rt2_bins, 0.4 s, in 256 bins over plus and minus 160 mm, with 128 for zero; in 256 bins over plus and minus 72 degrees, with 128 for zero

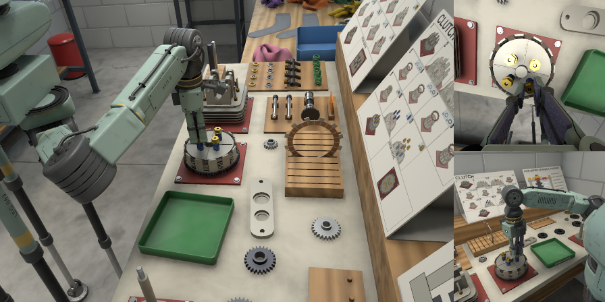R 577 77 119, 0 0 -100, 22 -98 0, 16. Base. Camera 831 -716 691, -18 77 -61, 98 16 -9

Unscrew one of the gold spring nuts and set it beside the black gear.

0 128 128 132 128 128 162 255 128 128 128
